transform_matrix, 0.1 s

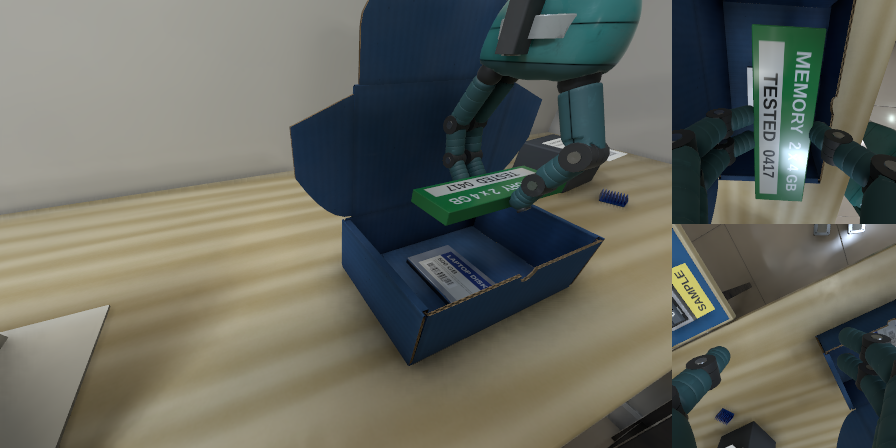R 349 -348 999, 0 1 -100, 1 100 1, 88, tips 0 -53 146, 12 52 147, -12 52 147. L 423 -150 939, 0 0 -100, -91 -41 0, 39, tips 0 28 144, 12 -29 146, -12 -29 146. Base. Head 0 34. Camera 196 0 1046, 82 0 -57, 0 -100 0
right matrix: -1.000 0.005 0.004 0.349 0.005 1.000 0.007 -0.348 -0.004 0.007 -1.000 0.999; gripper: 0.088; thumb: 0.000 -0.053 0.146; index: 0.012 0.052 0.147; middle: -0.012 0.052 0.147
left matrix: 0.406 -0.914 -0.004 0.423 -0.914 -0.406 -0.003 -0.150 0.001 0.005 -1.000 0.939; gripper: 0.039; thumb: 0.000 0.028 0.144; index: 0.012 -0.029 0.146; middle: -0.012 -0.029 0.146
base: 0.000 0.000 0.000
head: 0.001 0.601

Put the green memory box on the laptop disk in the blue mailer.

right thumb: 0.000 -0.053 0.145
left matrix: 0.406 -0.914 -0.004 0.430 -0.914 -0.406 -0.003 -0.146 0.001 0.005 -1.000 0.918; gripper: 0.024; thumb: 0.000 -0.005 0.129; index: 0.012 -0.001 0.137; middle: -0.012 0.000 0.136
head: 0.004 0.601
